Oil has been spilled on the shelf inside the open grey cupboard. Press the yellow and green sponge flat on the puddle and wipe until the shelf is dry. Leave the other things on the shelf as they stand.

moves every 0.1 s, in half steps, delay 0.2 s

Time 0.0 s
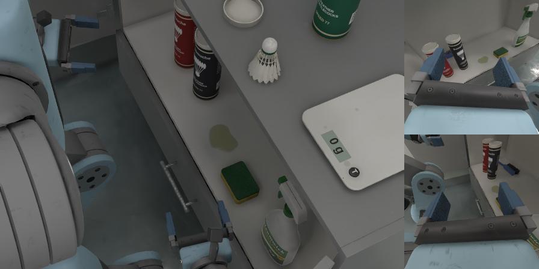C559 R505782379477507597597493523094e458714285 L450773474600507500498533406094e361706409

hold
R500498500 L500502500
Re495508491 L500510500e500510500
Re492518485 L500520500e498522500
Re488526480 L500528500e498528500
Re488528480 L500530500e500532500
Re490528481 L500530500e500532498
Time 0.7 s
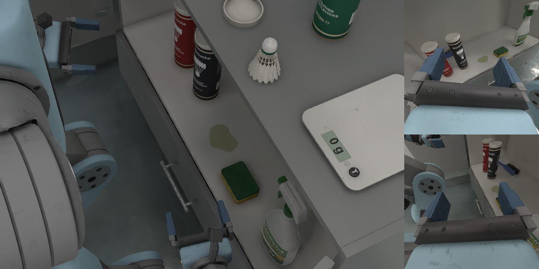C559 R505782379477507597597493523094e457716283 L450774474600507500498533406094e361709409

R500500500e492524483 L500528500e500528500
Re494520487 L498522500e498522500
R500502500 L500514500e500514500
L500506500
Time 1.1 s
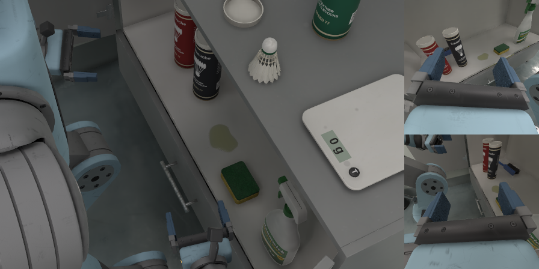C559 R505782379477507597597493523094e455722279 L450781474600507500498533406094e361716409

R500500500
hold
hold
hold
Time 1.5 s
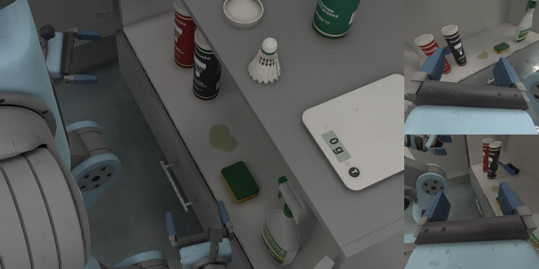C559 R505782379477507597597493523094e455723278 L449784474600507500498533406094e361717409

R500498500
Re497510492 Le493510495
Re496518487 Le489516493
R500502500e496518487 Le489516493
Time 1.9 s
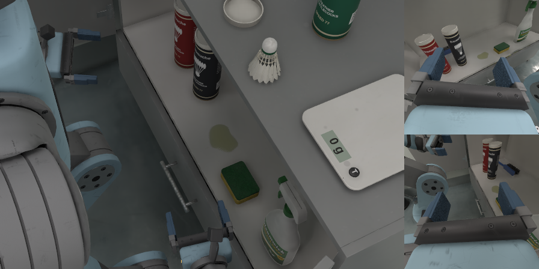C559 R505782380477507597597493523094e455723278 L449784474600507500498533406094e361717409

R500502500e497510494
R500500500
hold
hold
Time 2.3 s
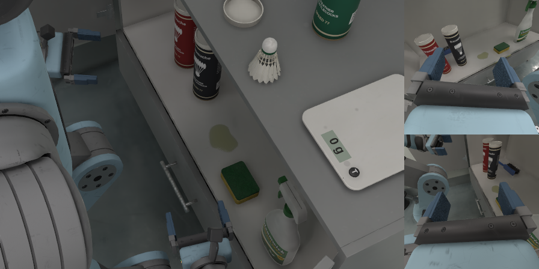C559 R505783379477507597597493523094e454727276 L450784474600507500498533406094e359720408

hold
L508502497500502502500
L517506490499506506500
L532510484496512512500
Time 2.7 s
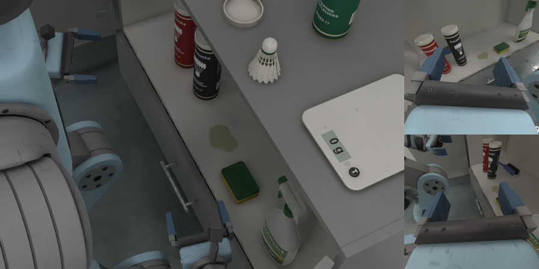C559 R505782379477507597597493523094e454727276 L450784474600507500498533406094e359720408

L547512478494516517500
L558514471495520522500
L565516466497522524500
L567516464497522524500
